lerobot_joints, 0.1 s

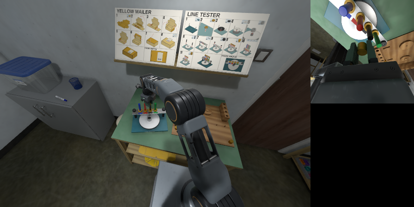R joints -37 43 73 0 65 -33, 502 339 211, -1 -1 -100, 94 -33 -1, 24. Torso joints 548. Base. Camera 17 184 774, 65 15 -74, 22 -98 0
{"j1.pos": -37.5, "j2.pos": 43.4, "j3.pos": 72.6, "j4.pos": -0.1, "j5.pos": 64.8, "j6.pos": -33.0, "grip.pos": 26, "t1.pos": 547.5, "forward.pos": 0.0, "left.pos": 0.0, "turn_left.pos": 0.0}

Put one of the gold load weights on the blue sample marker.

{"j1.pos": -41.0, "j2.pos": 49.4, "j3.pos": 60.3, "j4.pos": 0.3, "j5.pos": 70.7, "j6.pos": -34.0, "grip.pos": 23, "t1.pos": 547.6, "forward.pos": 0.0, "left.pos": 0.0, "turn_left.pos": 0.0}
